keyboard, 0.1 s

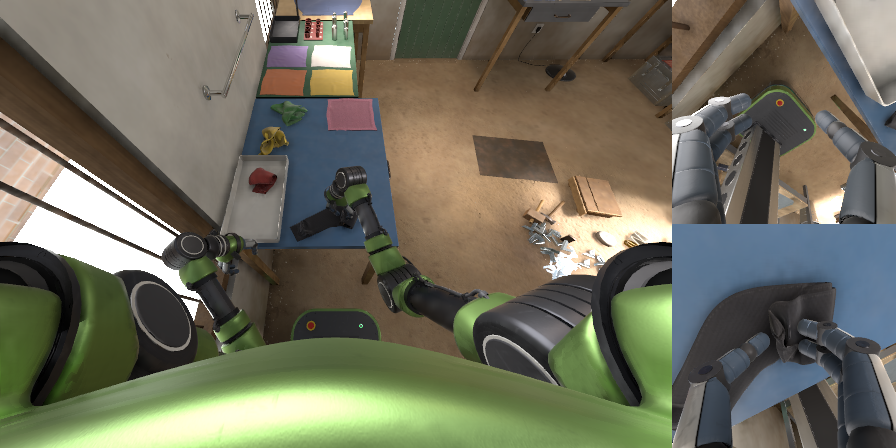R 27 782 440, 21 98 -6, 92 -22 -32, 28, tips 0 -23 146, 12 22 147, -12 22 147. L -311 733 234, 0 100 0, 71 0 71, 65, tips 0 42 146, 12 -41 147, -12 -41 147. Base. Head 0 63. Camera 1575, 0 89 45, 100 0 0

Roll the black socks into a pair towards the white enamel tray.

R> d1 r4 s1 i1 j3
